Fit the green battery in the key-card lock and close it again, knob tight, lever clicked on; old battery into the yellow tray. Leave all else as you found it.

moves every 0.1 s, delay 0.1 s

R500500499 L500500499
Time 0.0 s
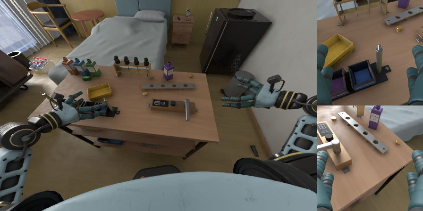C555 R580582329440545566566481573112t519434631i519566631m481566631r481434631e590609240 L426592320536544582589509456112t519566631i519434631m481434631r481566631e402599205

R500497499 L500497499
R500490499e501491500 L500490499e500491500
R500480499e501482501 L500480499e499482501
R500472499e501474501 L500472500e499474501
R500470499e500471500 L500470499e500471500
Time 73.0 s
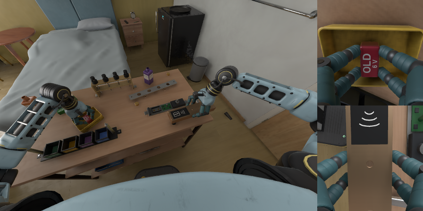C555 R546616326465593488468500595052t518466630i519534631m481534631r481466631e618558277 L399631321497600502563500578020t519518630i519481631m481481631r481517631e386585245

Ri499467490m499466489r499533490 L500503499
Ri499467490m499467489r499533490
Ri499467489m499466488r499533490
Ri499467489m499466488r499533490
Ri499467489m499466488r499533490 Lt500479492i500534481m500534481r500466481
Ri499467490m499467489r499533490 Lt500493498i500513496m500513496r500487496
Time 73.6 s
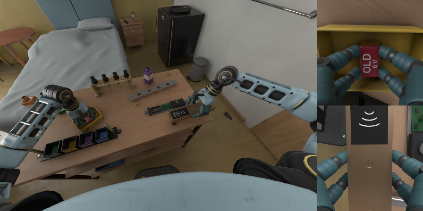C555 R546616326465593488468500595052t518466630i519534631m481533631r481466631e618558277 L399633321498600502563500578020t519518630i519481631m481481631r481517631e386586245

Ri499467489m499467488r499533490 Lt500501500i500499500m500499500r500501500
Ri499467489m499466488r498533490 Lt500503500i500497500m500497500r500503500
Ri498467489m499466488r498533490 Lt500505500i500495500m500495500r500505500
Ri498467489m499467489r498533490 Lt500507501i500493500m500494500r500508500
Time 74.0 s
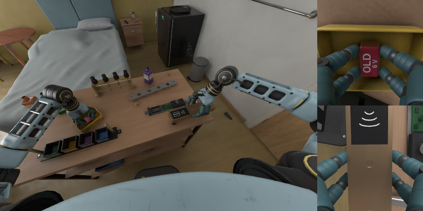C555 R546616326464593488468500595052t518466630i519533631m481533631r481466631e618558277 L399633321498600502563500578025t519520630i519479631m481478631r481520631e386586245

Ri498467489m498467489r498533490
Ri498467490m498467489r498533490 Li500497500r500504500
Ri498467489m498467488r498533490
Ri498467489m498467488r498533490
Ri498467489m498467489r498533490
Ri498467489m498467489r498533490
Ri498467489m498467489r498533490
Ri498467489m498467489r498533490
Ri498467489m498467489r498533490
Ri498467489m498467489r498533490 L500498499t500506500i500494500m500494500r500506500
Ri498467489m498467489r498533490 L500491499t500512500i500488500m500488500r500512500
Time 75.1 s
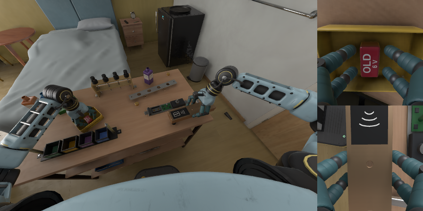C555 R546616326465593488468500595052t518466630i519533631m481533631r481466631e618558277 L399633321498600502563500578037t519527631i519473631m481473631r481527631e386586245

Rt501521495i498467489m498467489r498533490 L500482499500499500500
Ri498467489m498467488r498533490 L500471499502493500500t500507500
Ri498467489m498467489r498533490 L500464499505486499500
Ri498467489m498467489r498533490 L498463499508475498500e489487493
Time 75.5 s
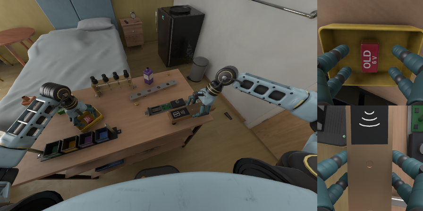C555 R546616326465593488468500595052t519466630i519534631m481533631r481466631e618558277 L399629321498600502562500579059t519538631i519463631m481463631r481537631e386585246

Ri498467489m498467489r498533490 L495466499511466498500
Ri498467489m498467489r498533490 L489474500513460497500
Ri498467489m498467489r498533490 L484481501514457497500
Ri498467489m498467489r498533490 L478488503515455497500
